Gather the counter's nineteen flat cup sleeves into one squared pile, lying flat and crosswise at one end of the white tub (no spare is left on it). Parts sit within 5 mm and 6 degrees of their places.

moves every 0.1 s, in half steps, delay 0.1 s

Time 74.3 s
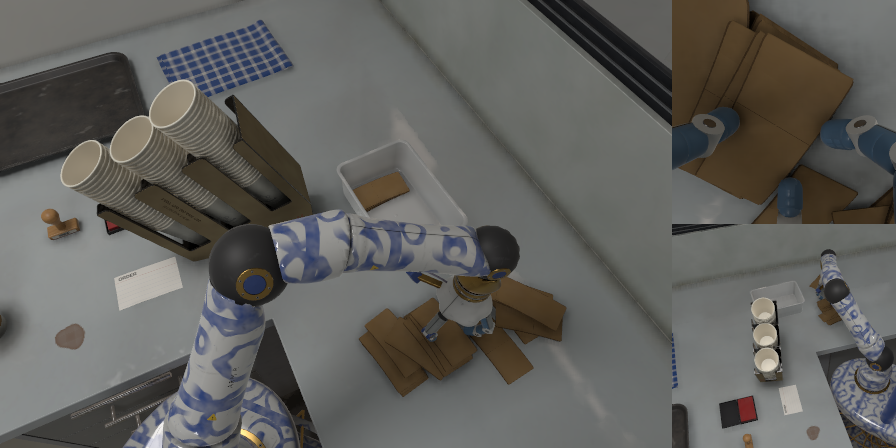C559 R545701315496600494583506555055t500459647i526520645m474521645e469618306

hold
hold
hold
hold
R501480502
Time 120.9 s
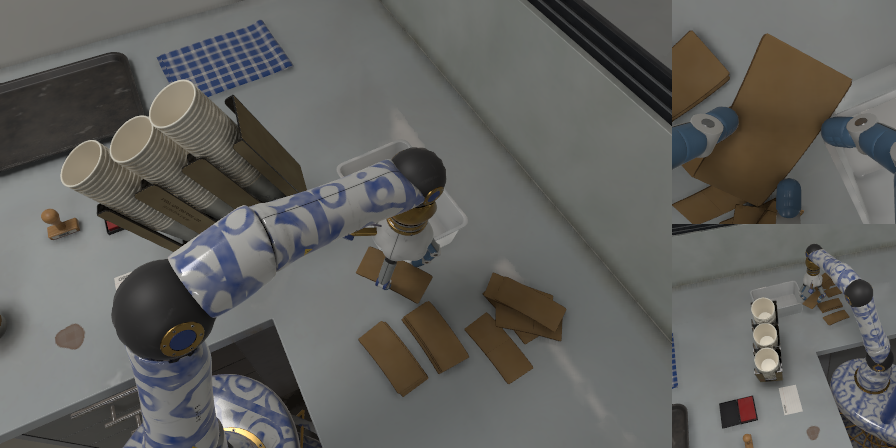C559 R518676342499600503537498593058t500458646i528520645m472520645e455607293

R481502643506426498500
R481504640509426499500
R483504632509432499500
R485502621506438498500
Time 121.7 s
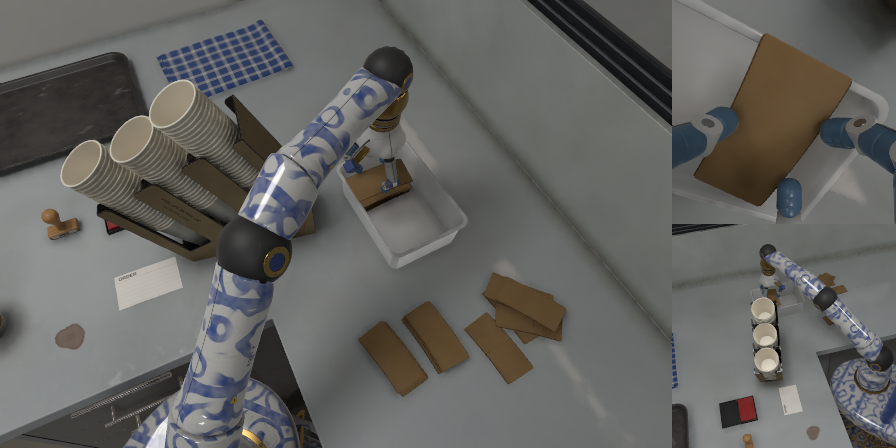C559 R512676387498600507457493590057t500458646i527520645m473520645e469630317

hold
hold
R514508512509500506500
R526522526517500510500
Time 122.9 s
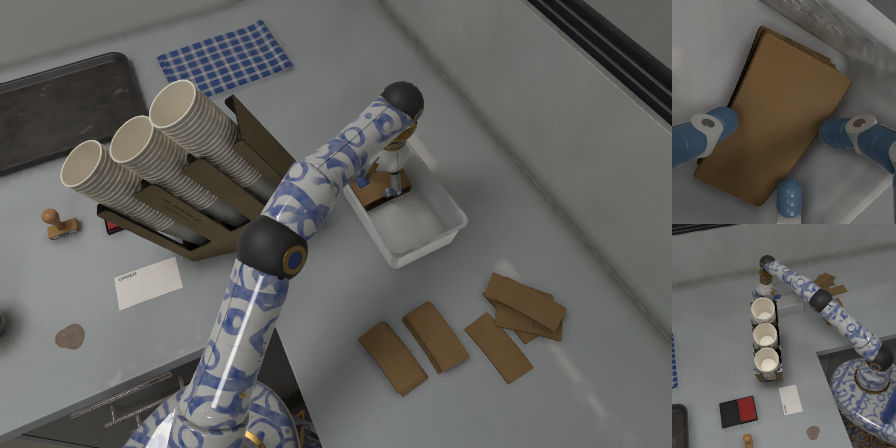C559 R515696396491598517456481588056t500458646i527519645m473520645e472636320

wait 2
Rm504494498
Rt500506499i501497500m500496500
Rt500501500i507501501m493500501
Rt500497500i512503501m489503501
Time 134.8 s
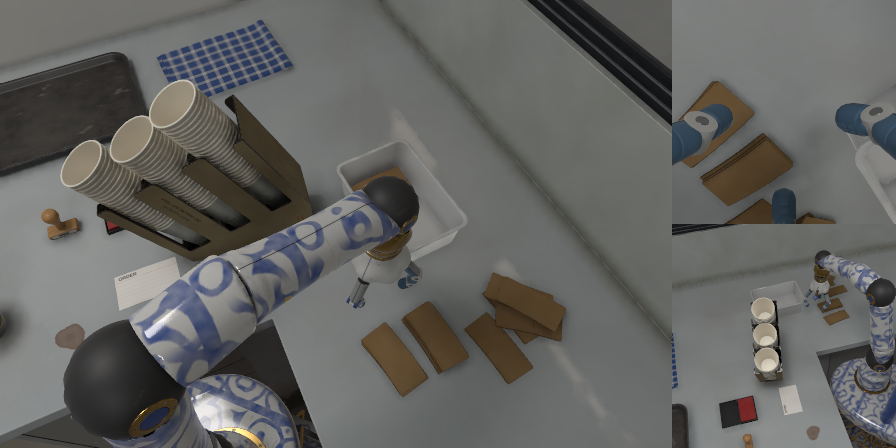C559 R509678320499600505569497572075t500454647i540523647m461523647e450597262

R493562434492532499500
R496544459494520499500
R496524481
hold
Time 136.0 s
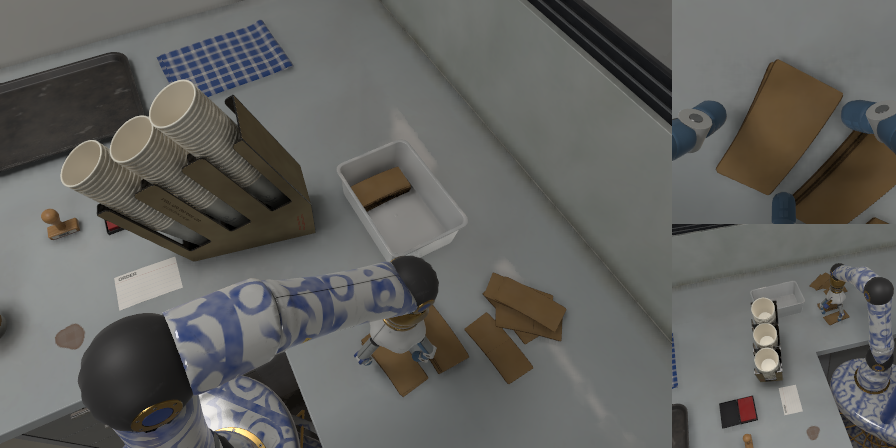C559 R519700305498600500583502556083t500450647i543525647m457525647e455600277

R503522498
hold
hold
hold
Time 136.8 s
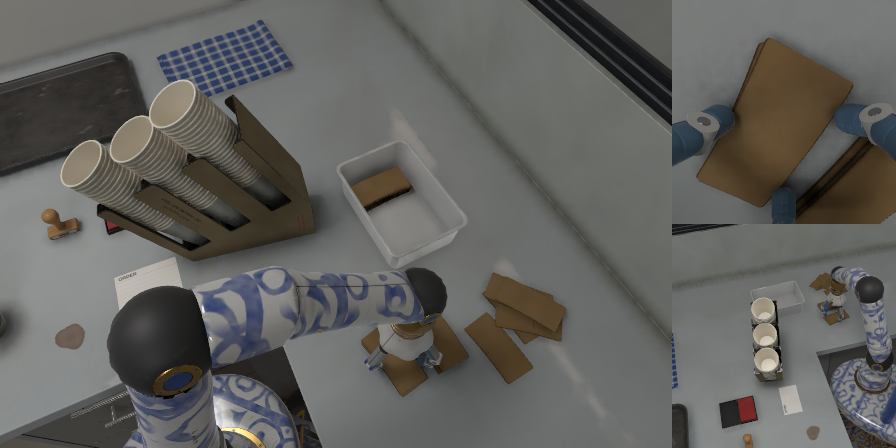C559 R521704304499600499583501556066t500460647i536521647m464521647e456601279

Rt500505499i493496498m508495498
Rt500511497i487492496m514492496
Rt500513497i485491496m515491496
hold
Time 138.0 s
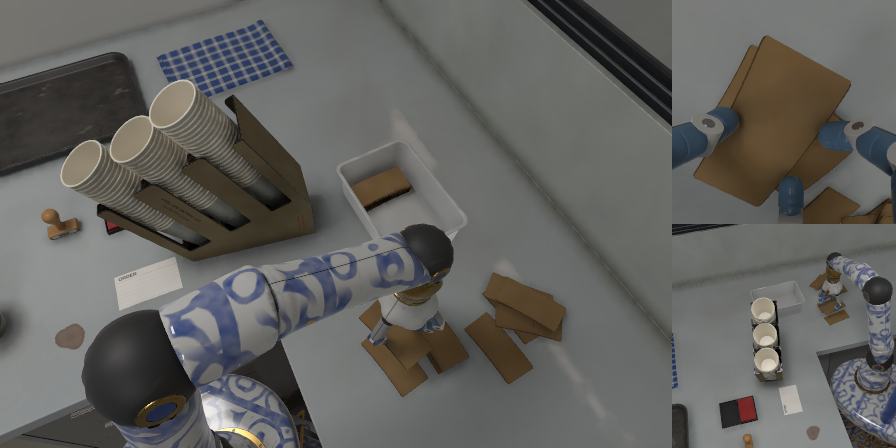C559 R520681315499600501571500570054t500458647i525520645m476520645e453599273

R487466621503440500500
R488490633504434502500e509530586
R488500636506434501500e513536588
R486502637507434500500
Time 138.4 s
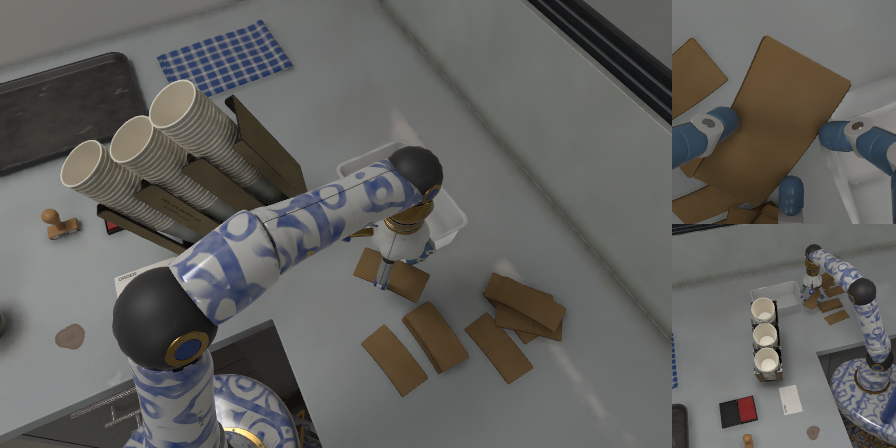C559 R517676341498600502534499594054t500458647i525520645m476520645e455605289

R487502634506434498500
R487504634508432497500
R487506634508434497500
R489504623508438497500
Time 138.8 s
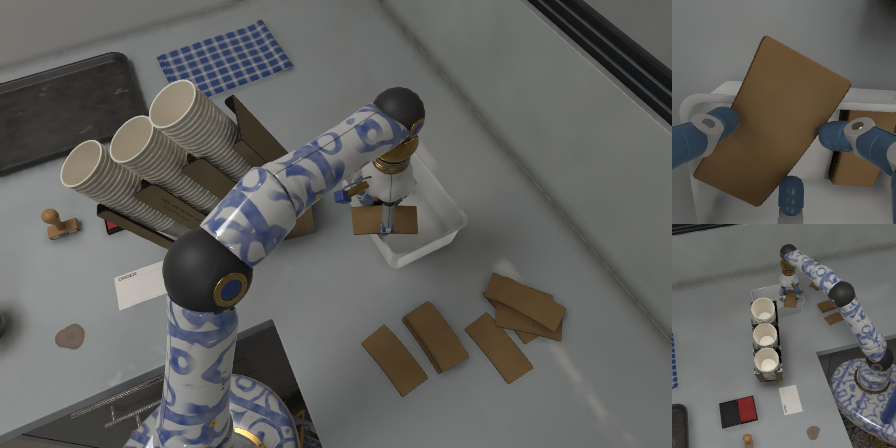C559 R514676369498600505487495599054t500458647i524520645m476520645e461615305

R489504610506446498500
R493504583506460498500
R494504558504472499500
R496502530504484499500
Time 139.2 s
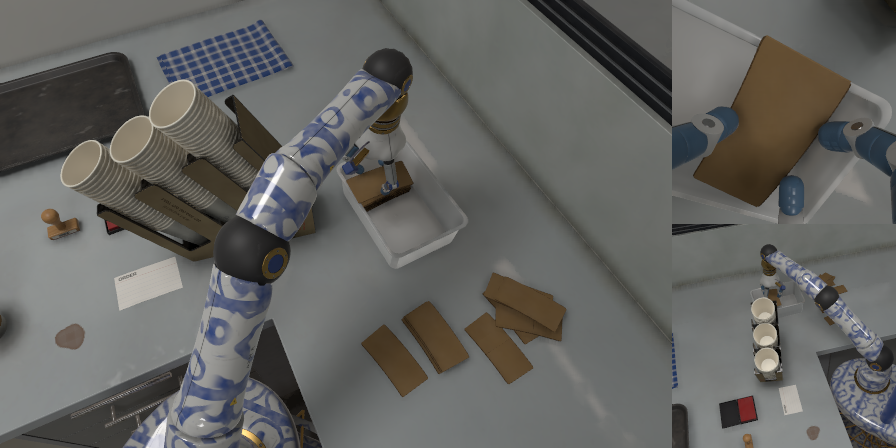C559 R512677387498600506458493590054t500458647i524520645m476520645e469629316

R501502512503494500500
hold
hold
R510508515508500504500
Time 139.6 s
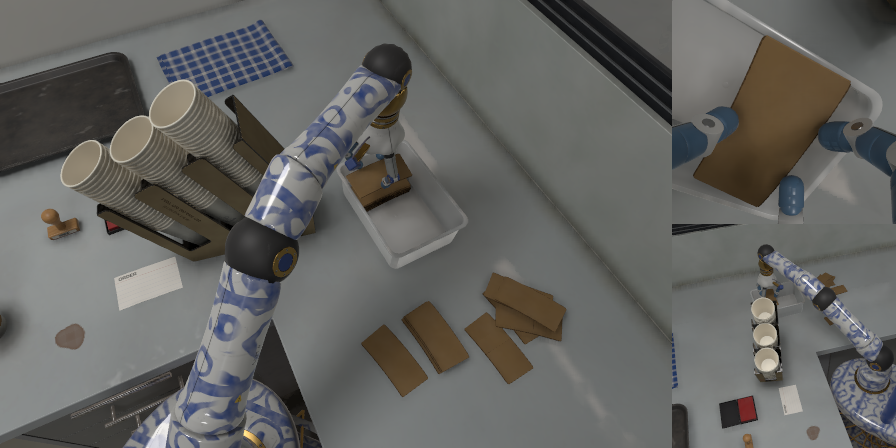C559 R512677388498600507455492589054t500458647i524520645m476520645e470630317

R521520527513500508500
R522546531513500508500
R512564528512500506500
R502564520
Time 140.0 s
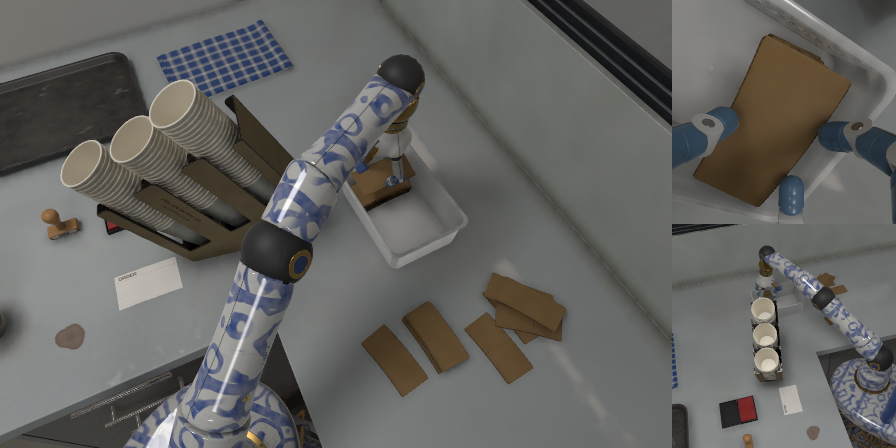C559 R516685394493598516456483588054t500458647i524520645m476520645e474634318

R499556513
R496540508
R498526504
hold
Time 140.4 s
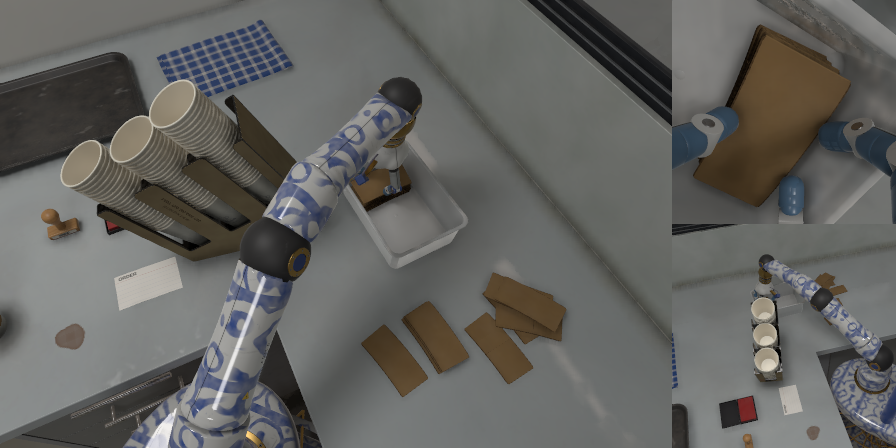C559 R515694396492598517456482588054t500458647i524520645m476520645e473635319

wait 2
R500500500
hold
Rt500512497i497494498m503494498
Rt500506499i504498500m496498500
Rt500499500i511503502m489503502
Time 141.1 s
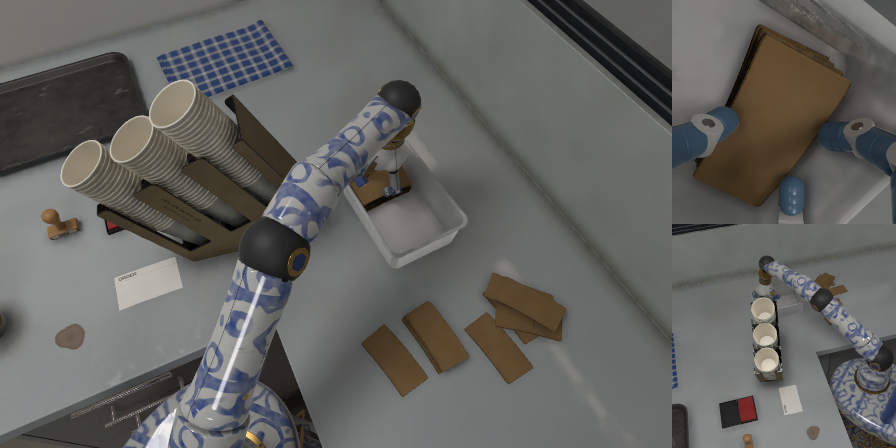C559 R515695396492598517456481588054t500458647i524520645m476520645e473635319

Rt500496500i514504502m486504502
Rt500495500i514502501m486504501
Rt500497500i507501500m493501500
Rm497499500
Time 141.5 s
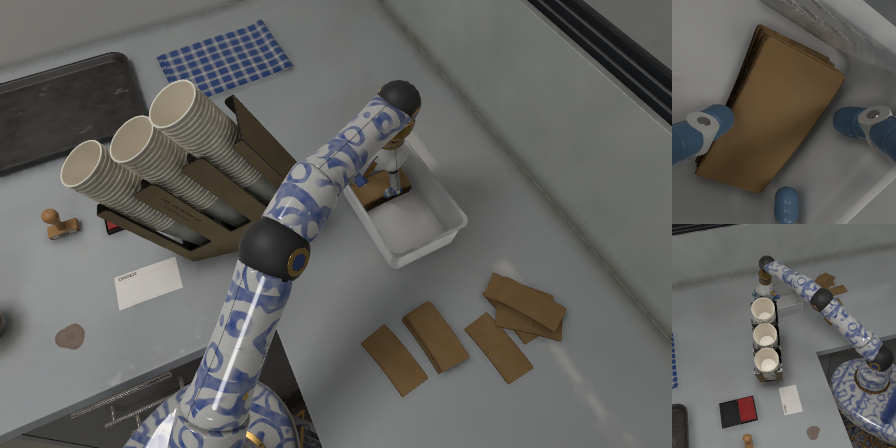C559 R515695396492598517456481588075t500455647i539523647m461524646e473635319

hold
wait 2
R500478497
R504452492502500499500
R506418481505502497500
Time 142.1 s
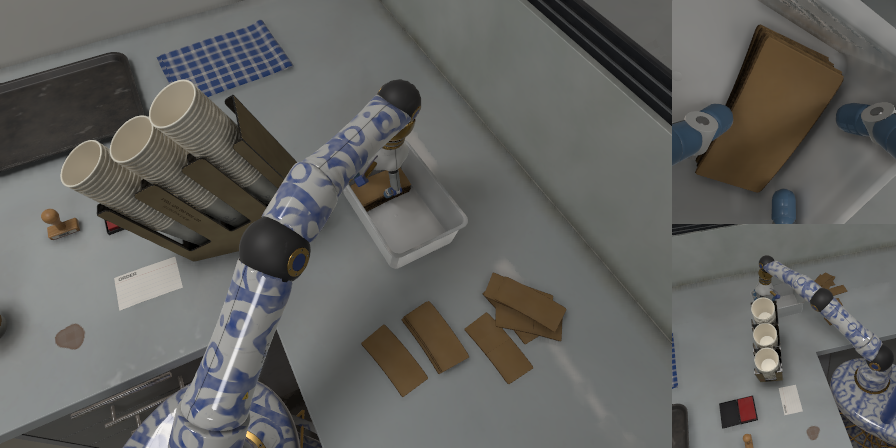C559 R515692396492598517456481588075t500455647i540523647m460523646e473634318

R506402464508510497500e480448468
R499420425503528500500e455418446
R491454386495548506500
R488482364489560508500
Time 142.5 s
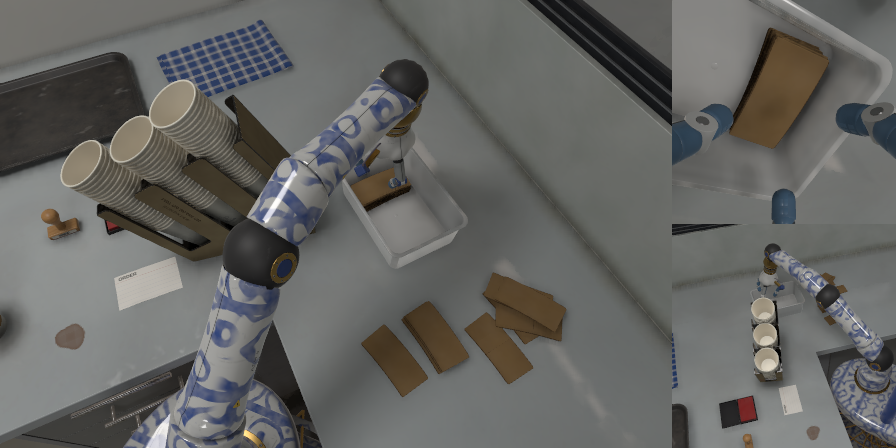C559 R516676385496598521468479593075t500455647i540523647m460523646e465618307

R486496358486564508500
R483504358484566509500
R482504356484566509500
R482504356485568506500
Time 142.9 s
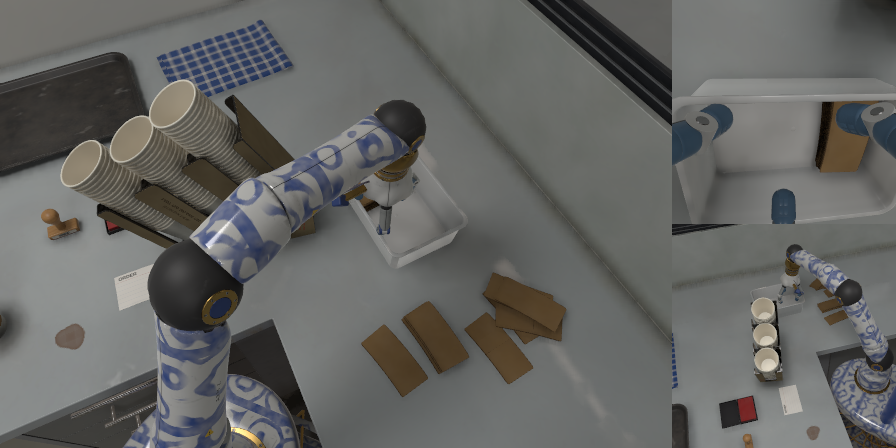C559 R513675356498599514514486598076t500455647i540523647m460523646e455604288

R483504358483568504500
R484510359485566503500i499500500
R487520363485564503500
R488542379487556502500
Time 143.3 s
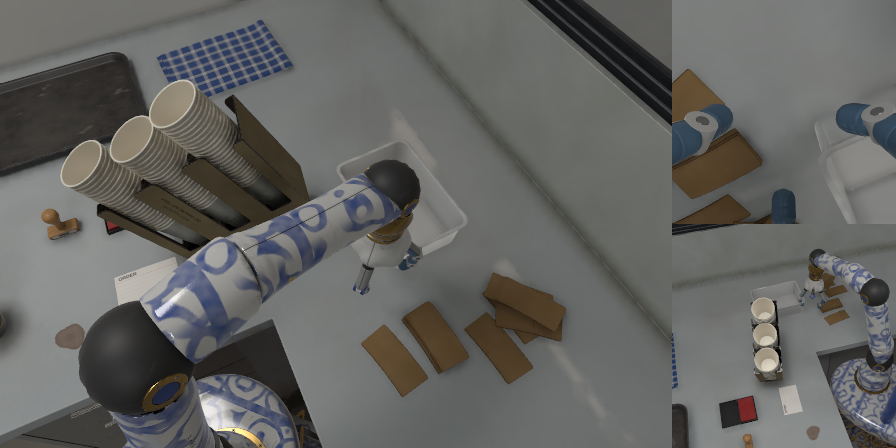C559 R510677326499600507558495581075t500455647i540523647m460523646e451597266

R488560403488546501500
R493560434492532499500
R495544457494520499500
R498524480497510500500
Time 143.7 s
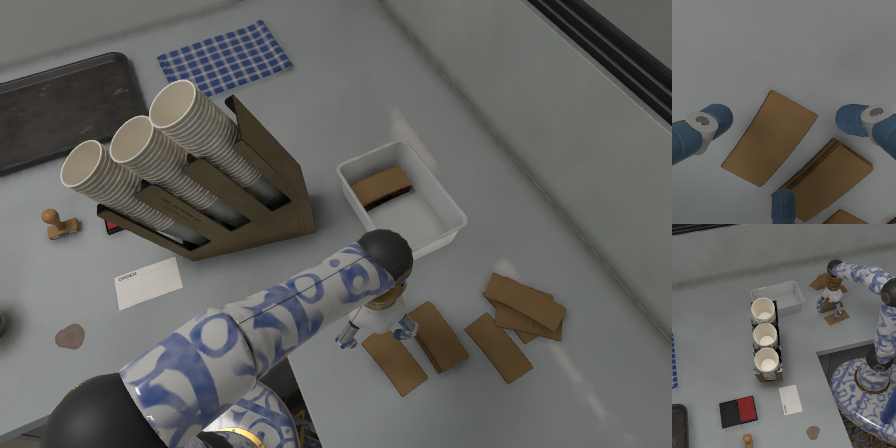C559 R508688308500600501580499561075t500455647i539523647m460523646e450597257

hold
hold
hold
R521516495t500495500i504502500m496502500
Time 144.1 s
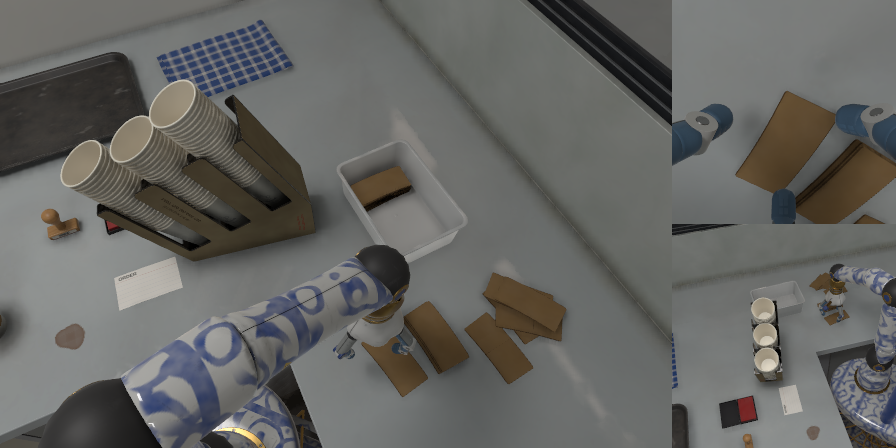C559 R508690306500600500581500558075t500455647i539523647m460523646e450597257

R541536493
R559552490m497502500
R562558488500498500500t500499500
R544554489
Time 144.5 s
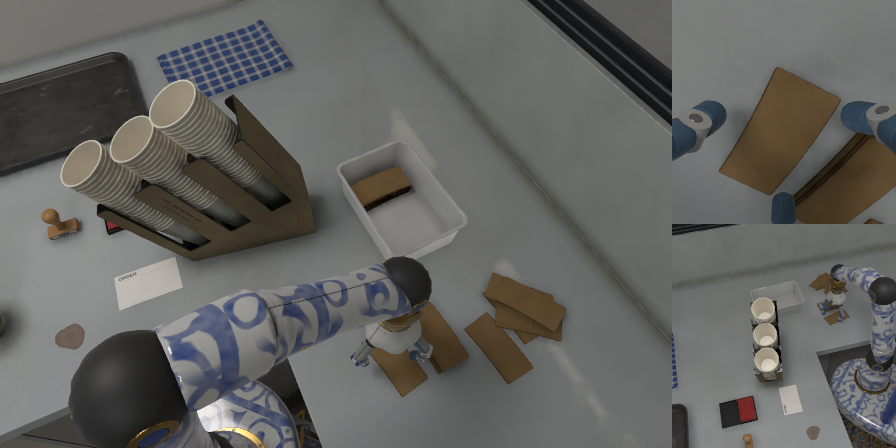C559 R518699304499600500581501559083t500450647i543525647m457525646e454599272

R521542495
R503524498
R500508500
hold
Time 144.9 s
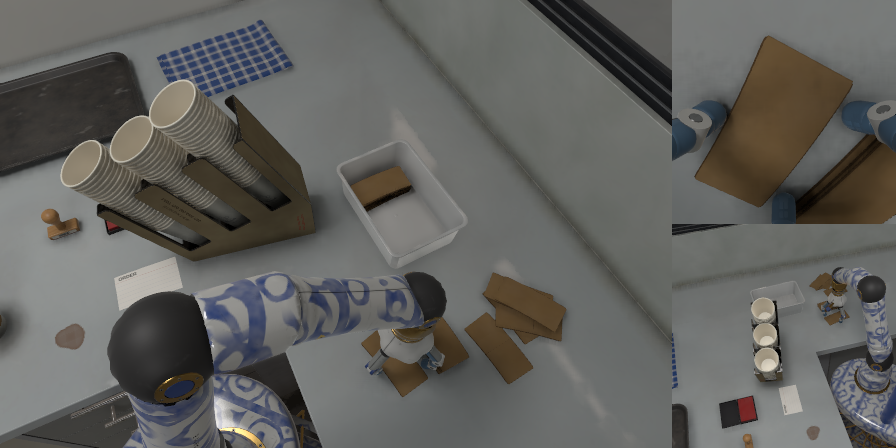C559 R521705304500600500581500559084t500450647i543525646m457525646e456600277

hold
Rt500506500i495497500m505497500
Rt500511500i490494500m510495500
Rt500512500m511494500
Rt500503500i490494500m510494500
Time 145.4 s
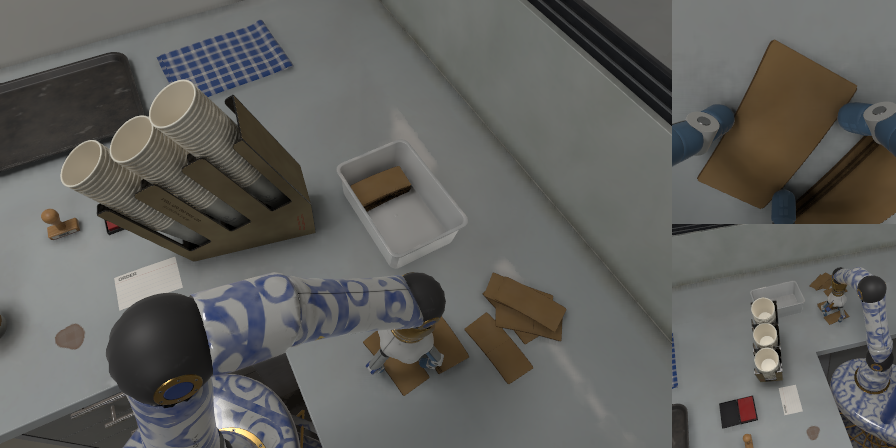C559 R521705304500600501581499559071t500458647i539523646m462522647e456600277

Rt500502500i497498500m502498500
Rt500506498i493495498m507495498
Rt500511498i489492497m511492497
Ri489492497m511492497
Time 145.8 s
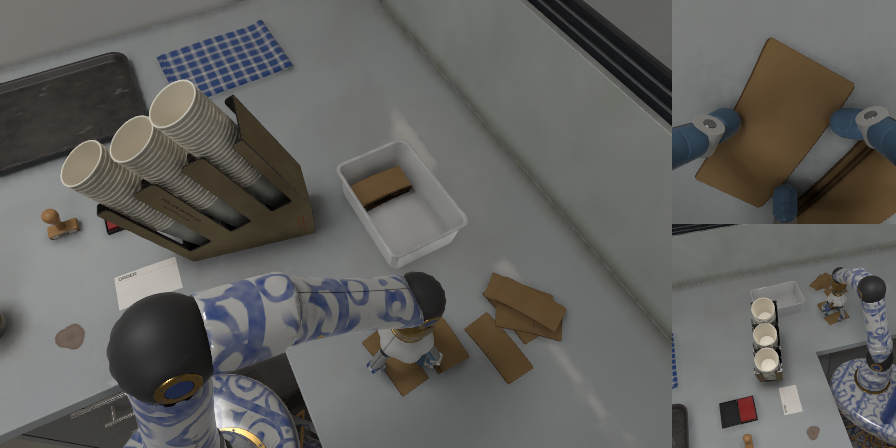C559 R521705304500600500581500559064t500460646i534522646m466521646e456600277

Rt500509498
hold
hold
R499484498
R498460501
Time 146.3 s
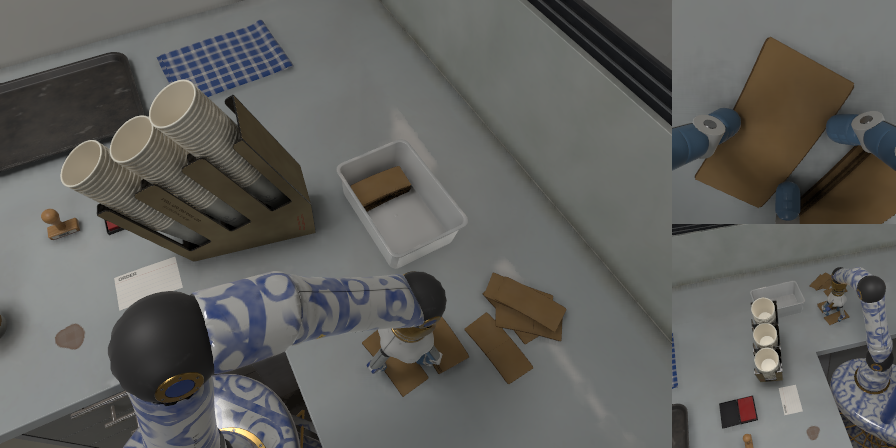C559 R521705304500600500581500559060t500460646i530521645m469521646e456600276

R497428517500492500500
R496408537500482500500
R495400559501472502500
R492404579501464502500
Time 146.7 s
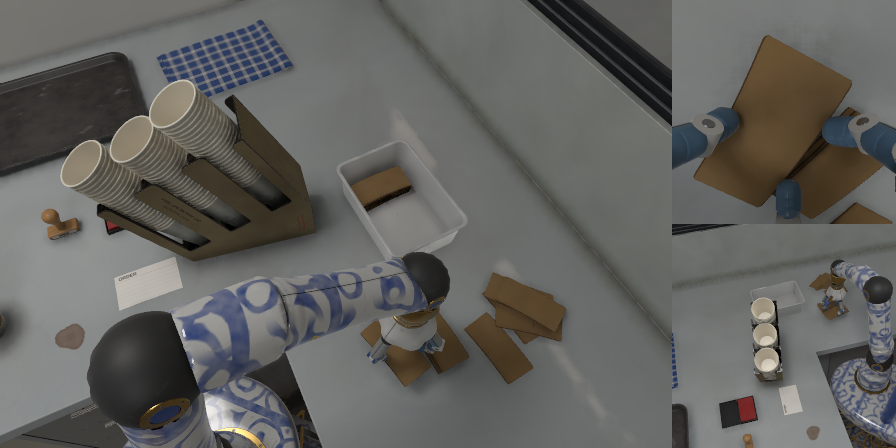C559 R520689309500600500576500565058t500459646i529520645m471520645e454598271

R489430603503452500500e497510548
R487460621503442500500
R486484632503436500500
R488498636506436501500
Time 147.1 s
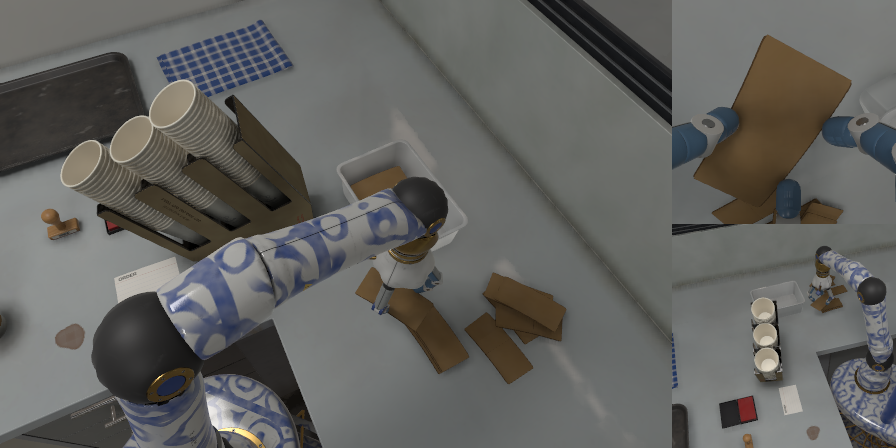C559 R518676330500600502548499588058t500459646i528520645m472520645e454602283

R486502637507436500500
R486504637506434498500
R485504635506434498500
R487504634506436498500
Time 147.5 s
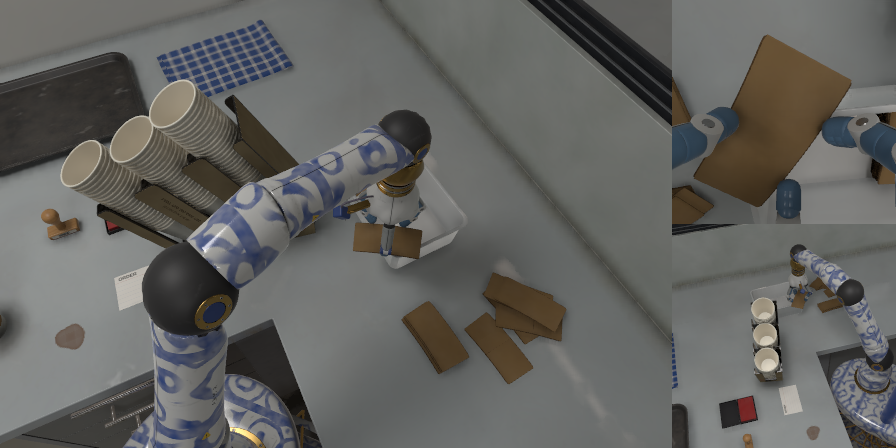C559 R515676358499600504503496600058t500459646i528520645m472520645e460612300

R488502626506442498500
R489504613506448498500
R491504585506458498500
R494502558504472499500
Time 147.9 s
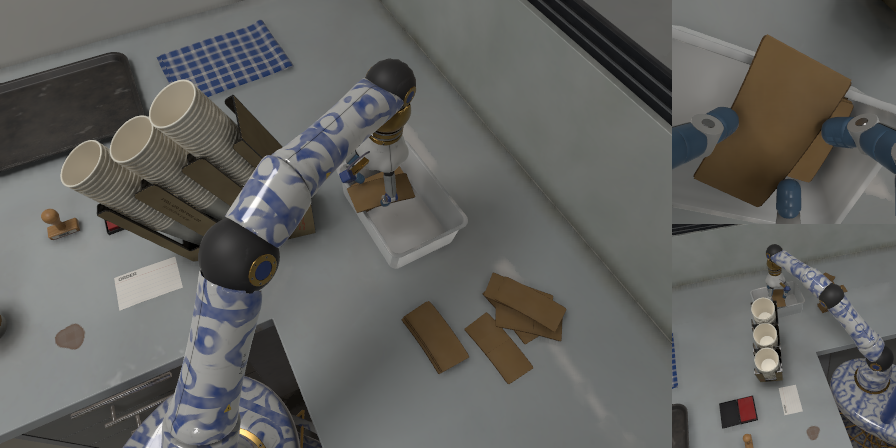C559 R513677383498600506464494593058t500459646i528520645m472520645e468626314

R496500530504486499500
R501502512503494500500
hold
R500500500
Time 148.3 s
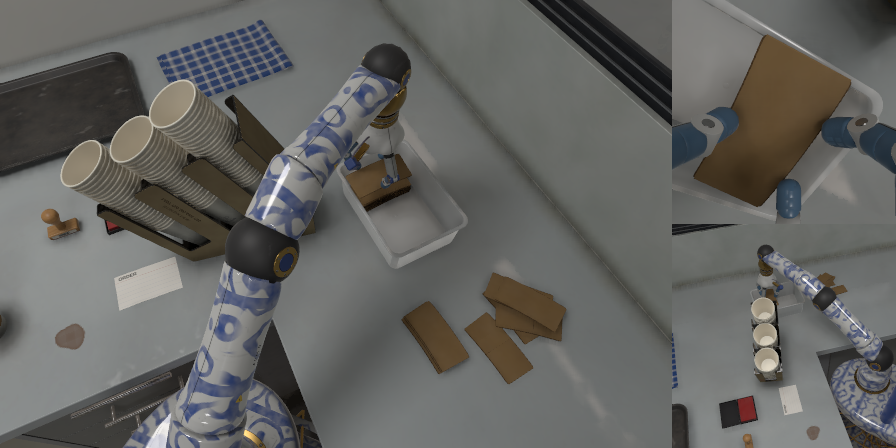C559 R512677388498600507455493589058t500459646i528520645m472520645e470630317

R501502502503500500500
R512508514508500504500
R521520527514500510500
R522544531514500510500
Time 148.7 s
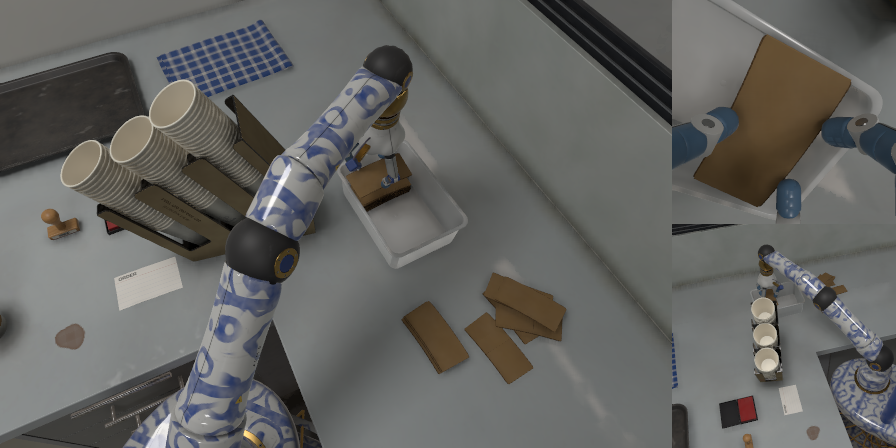C559 R514678390496599511455488589058t500459646i528520645m472520645e473632317

R512560528510500508500
R502562520
R499554513504500502500
R496538505
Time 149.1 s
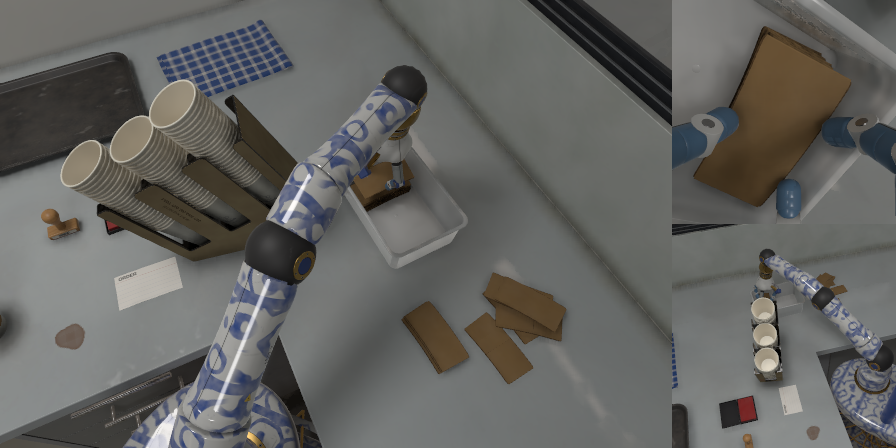C559 R516690395491598516456481588058t500459646i528520645m472520645e475635318

R497522502
R498512501
hold
hold
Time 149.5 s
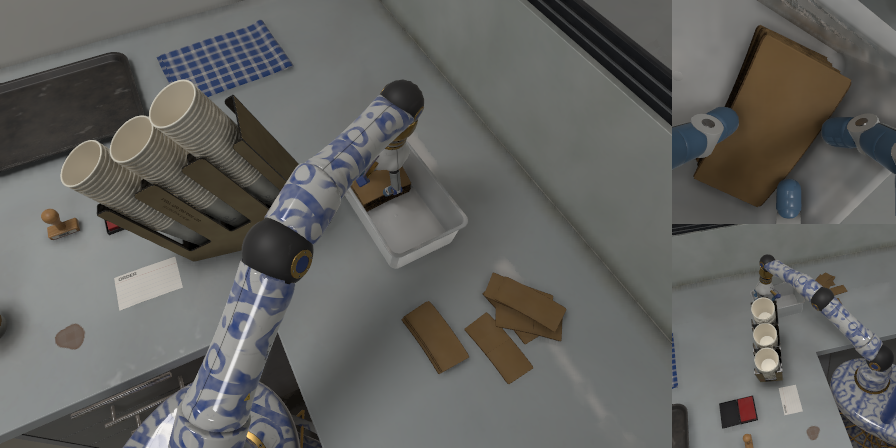C559 R515694396491598518456480588058t500459646i528520645m472520645e474635318

R500498500
hold
Ri497494499m504494499
Rt500507499i500496500m500496500
Rt500501500i507500501m494500501
Rt500496500i511503501m489502501
Ri512503501m488503501
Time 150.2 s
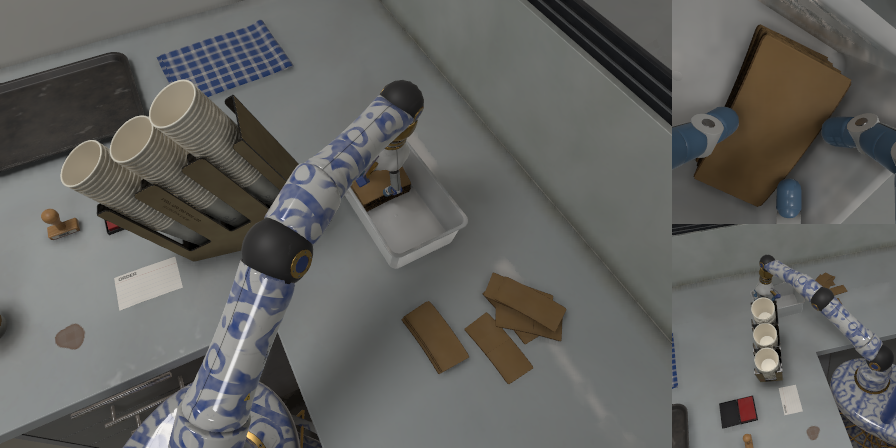C559 R515694396491598518456480588061t500458646i531520646m469520646e474635318

Rt500496500i507503501
Rm497501500
hold
hold
Ri499500500
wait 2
R500480497
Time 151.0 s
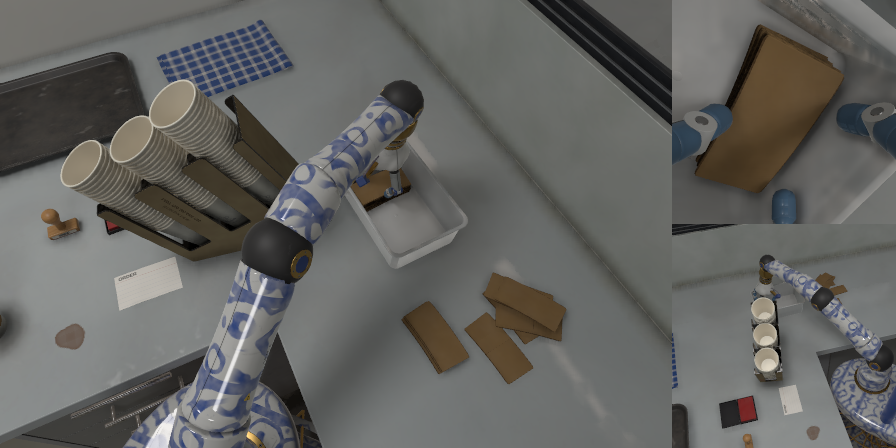C559 R515694396491598518456480588076t500454646i540523647m460523647e474635318

R504456495502500499500
R507426485505502497500
R510410469505510497500e486456473
R514420434500532500500e471432455
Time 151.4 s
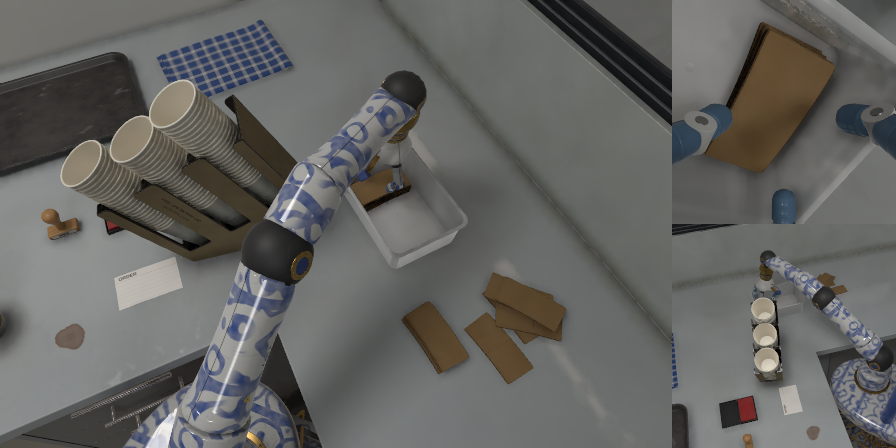C559 R516683394493598520457479588076t500454646i539523647m460523647e473630315

R518450397495554506500e460420440
R520478376490568510500
R520494369485574510500
R521502366482578510500
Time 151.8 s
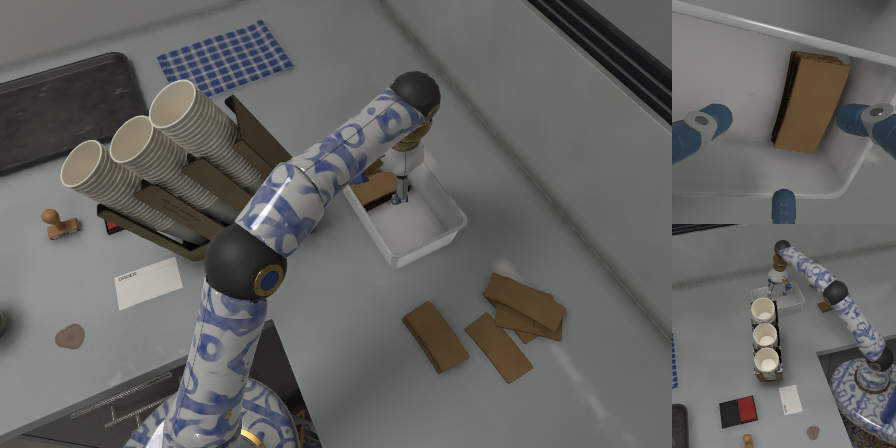C559 R520674373496598518495481598076t500454646i539523647m460523647e465614302

R519504364483578507500
R521504366482578505500
R519504367483578504500
R521504366485580503500
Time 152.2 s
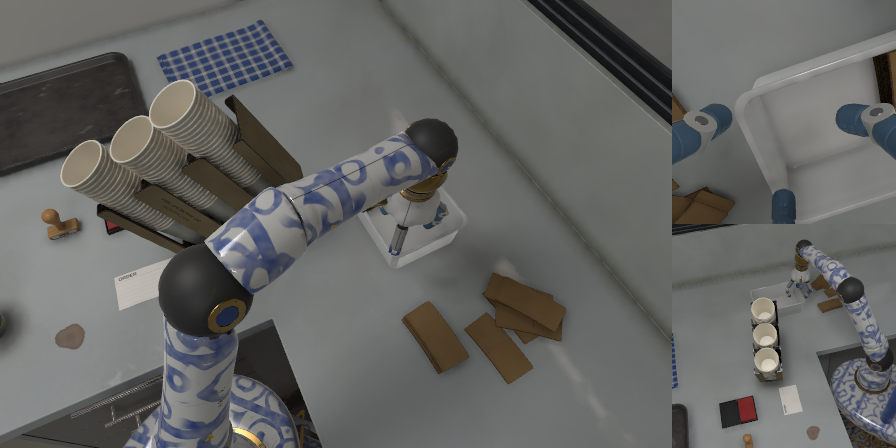C559 R525675345498600509549493587076t500454646i539523647m460523647e460606290

R518508370484576502500
R515532396486562500500
R511556429490544500500e494498499
R506560464494522499500
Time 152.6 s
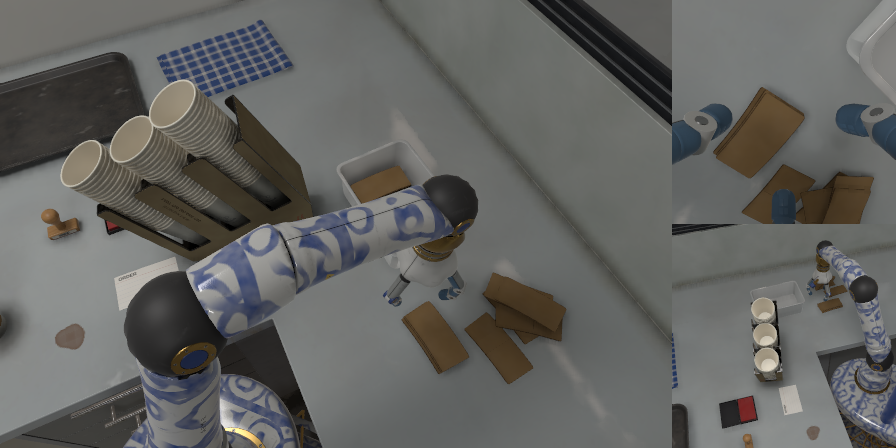C559 R528680321499600502584499554076t500454646i539523647m460523647e457602283

R504548488
R502528499
hold
hold
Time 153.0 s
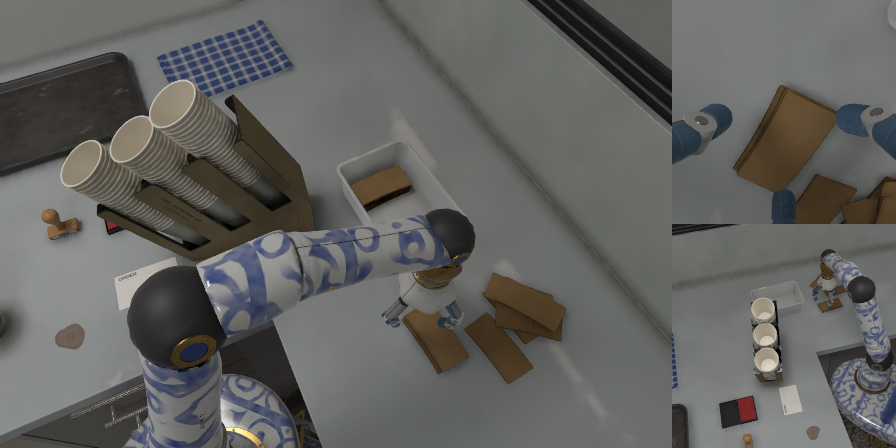C559 R529688318500600500587500549076t500454646i539523647m460523647e458603285

hold
R520516493t500496500i504502500m497502500
R542534487498500501500
R561550482m497502500
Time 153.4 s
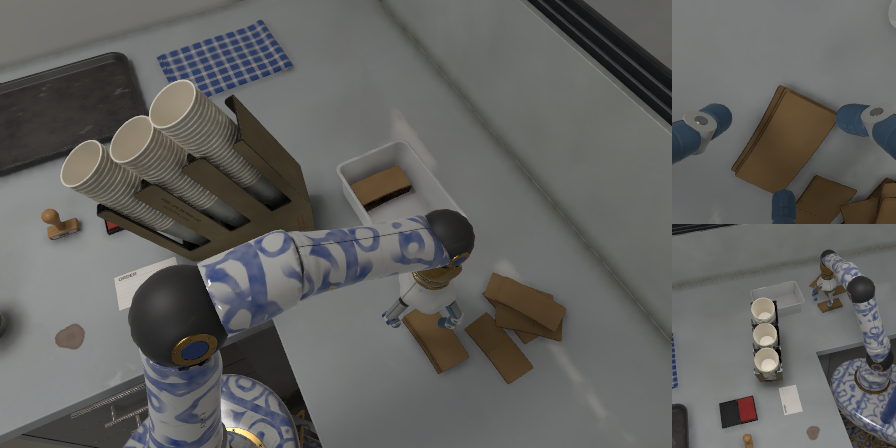C559 R531690317500600500587500549079t500452646i541524647m459524647e461605288

R562556481
R543552485
R520542493
R504522499
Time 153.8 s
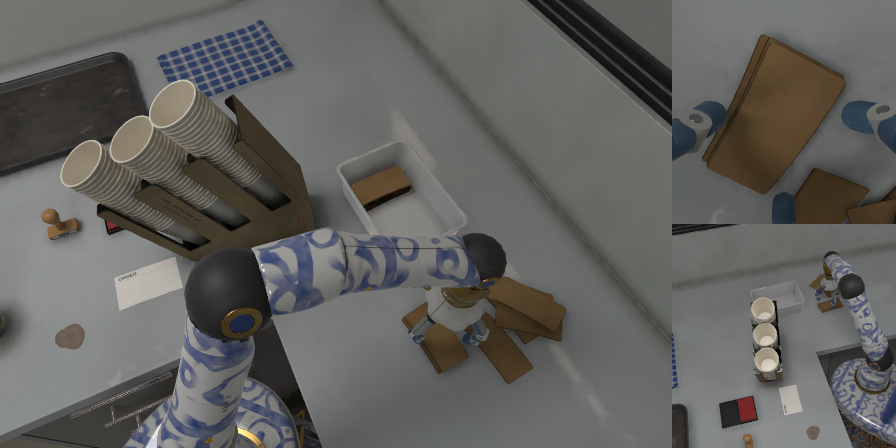C559 R541701314499600499587501549084t500450646i543525647m457525647e469611294

R500508500500500500500
hold
hold
Rt500503500i498498500m502499500
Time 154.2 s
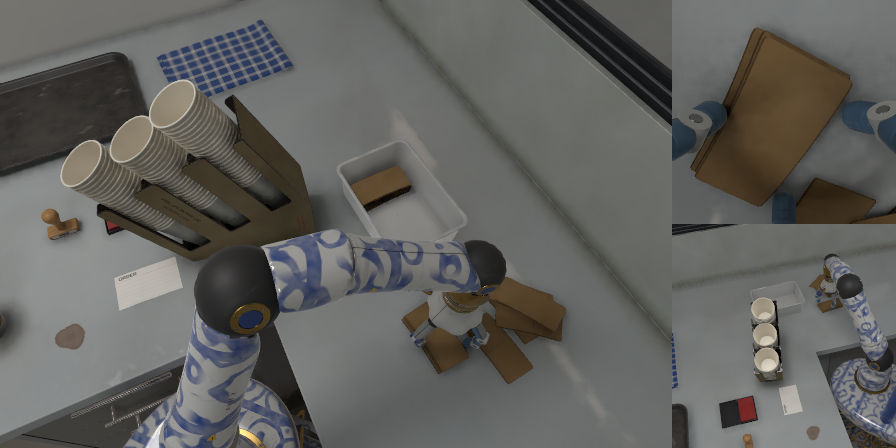C559 R542703314499600499587501549083t500450646i543525647m457525647e469611295

Rt500508500i493496500m507496500
Rt500512500i490494500m510494500
Rt500511500i490494500m510494500
Rt500503499i496497499m504498499
Rt500507499i491494498m509494498
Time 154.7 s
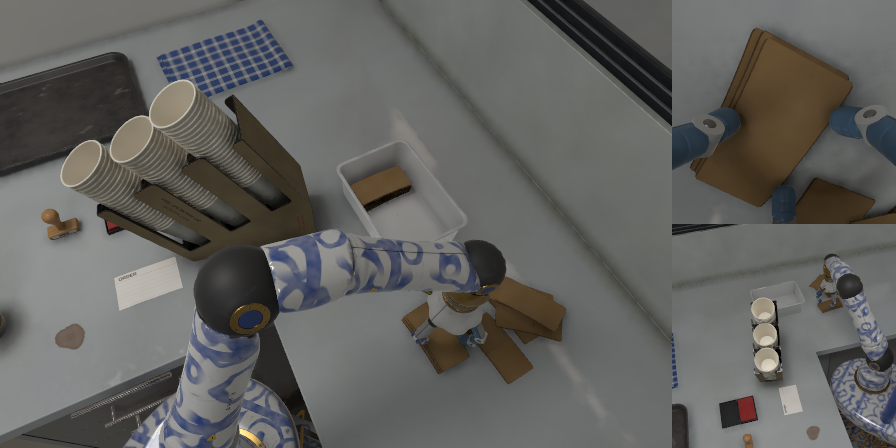C559 R542703314499600499587501549065t500460647i535521647m465521647e469611295

Rt500512497i486491496m513491496
Rm513492496
Rm510492497
hold
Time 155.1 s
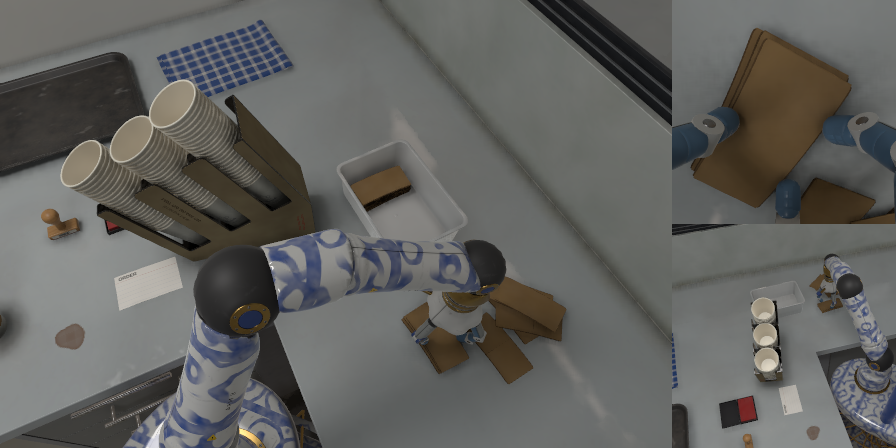C559 R542703314499600499587501549057t500459647i528520646m473520645e469611295

hold
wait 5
R500478500
R500454500
R499434498
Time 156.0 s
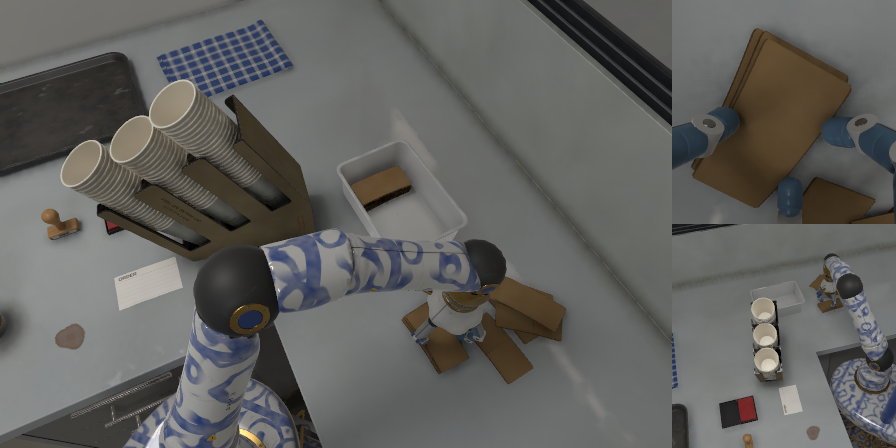C559 R542700314499600499587501549057t500459647i528520646m474520645e468610293

R501424502500498500500
R496418512500492500500
R489418530501482502500
R476436566503462500500
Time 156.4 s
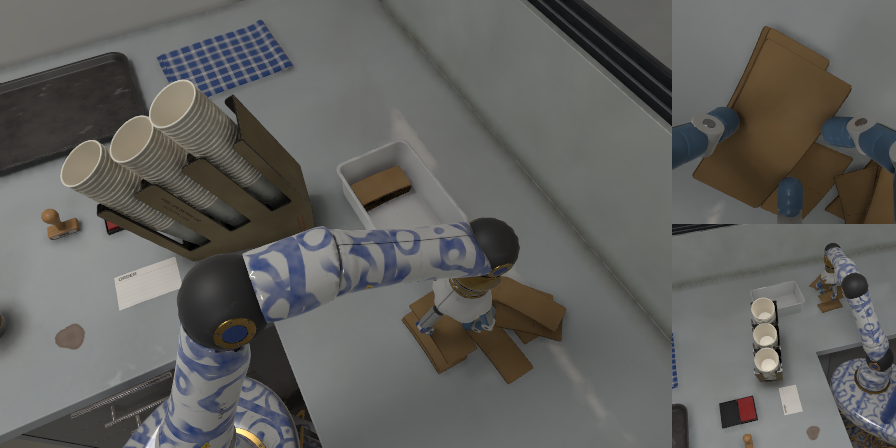C559 R541684316499600500585501552056t500459647i528521646m474520645e466607289

R463460600504442502500
R451482625504428502500
R448494632506422501500e494522541
R447500633506420498500
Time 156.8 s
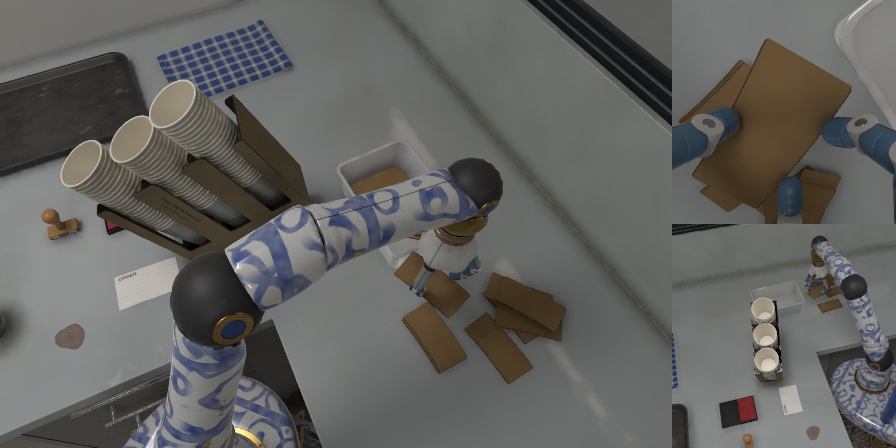C559 R533677337499600502556500583056t500459647i528521646m475520645e465609295

R445500634506420498500
R447500633506422498500
R448502632506424498500
R451502625508426497500
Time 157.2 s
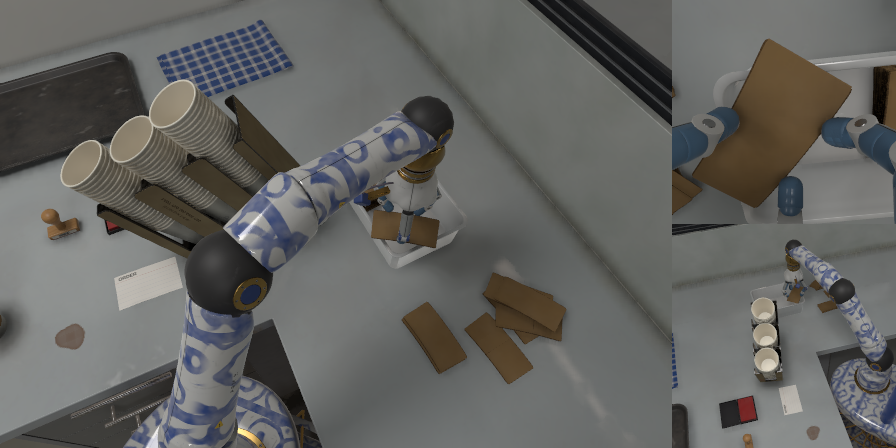C559 R522677364498600504502496600056t500459647i527521646m475520645e466618306

R457502613508432497500
R468500586506450498500
R478500559504466499500
R489500530504482499500
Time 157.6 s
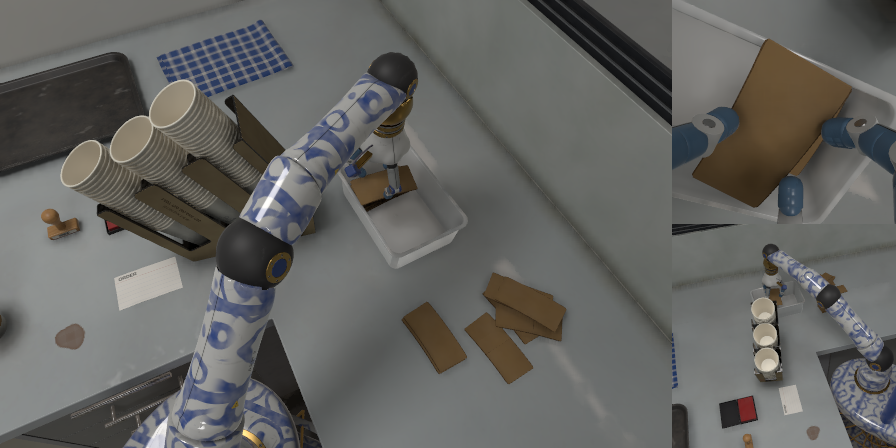C559 R513677386498600506460494591056t500459647i527521646m475520645e470629316

hold
hold
hold
hold
